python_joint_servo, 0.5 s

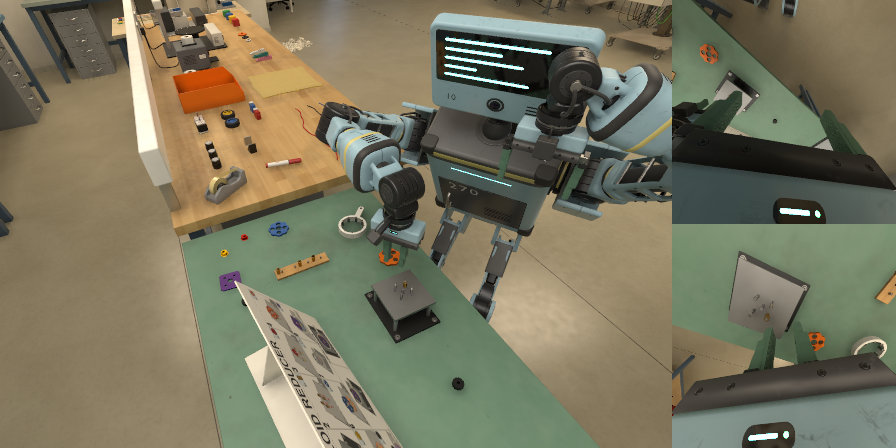R joints 149 20 -103 88 -65 88 59, 526 -75 154, 1 0 -100, 10 -100 0, 26. L joints 165 31 -81 95 133 -114 77, 378 138 364, 0 1 -100, 0 100 1, 110. Torso joints 338. Base. Camera 1067 167 809, -59 -45 -68, -57 82 -5
right.servo_j([2.596, 0.357, -1.799, 1.534, -1.139, 1.532, 1.023])
right.gripper.move(0.026)
left.servo_j([2.874, 0.532, -1.415, 1.650, 2.317, -1.997, 1.337])
left.gripper.move(0.110)
torso.move(0.338)
base.move(0.000, 0.000, 0.000)

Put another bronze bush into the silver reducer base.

right.servo_j([2.584, 0.695, -1.880, 1.684, -1.237, 1.527, 0.857])
